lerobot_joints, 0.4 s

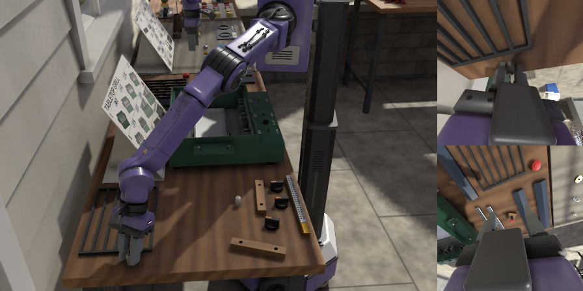R joints 147 43 21 125 -49 -63 66, 415 -245 195, 0 0 -100, 0 -100 0, 60. L joints 94 68 20 44 -33 -41 -137, 392 791 23, 11 30 -95, -94 33 0, 23. Torso joints 808. Base. Camera 58 1501 814, 12 -84 -53, -99 -13 -2
{"right_j1.pos": 147.0, "right_j2.pos": 43.0, "right_j3.pos": 21.3, "right_j4.pos": 124.6, "right_j5.pos": -48.6, "right_j6.pos": -62.6, "right_j7.pos": 65.9, "right_grip.pos": 64, "left_j1.pos": 94.2, "left_j2.pos": 67.8, "left_j3.pos": 19.8, "left_j4.pos": 43.6, "left_j5.pos": -32.6, "left_j6.pos": -41.4, "left_j7.pos": -136.6, "left_grip.pos": 24, "t1.pos": 808.4, "forward.pos": 0.0, "left.pos": 0.0, "turn_left.pos": 0.0}

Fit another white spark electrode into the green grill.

{"right_j1.pos": 147.0, "right_j2.pos": 43.0, "right_j3.pos": 21.4, "right_j4.pos": 124.6, "right_j5.pos": -48.5, "right_j6.pos": -62.6, "right_j7.pos": 65.9, "right_grip.pos": 64, "left_j1.pos": 93.3, "left_j2.pos": 67.6, "left_j3.pos": 20.4, "left_j4.pos": 42.9, "left_j5.pos": -31.9, "left_j6.pos": -41.6, "left_j7.pos": -137.0, "left_grip.pos": 0, "t1.pos": 808.4, "forward.pos": 0.0, "left.pos": 0.0, "turn_left.pos": 0.0}
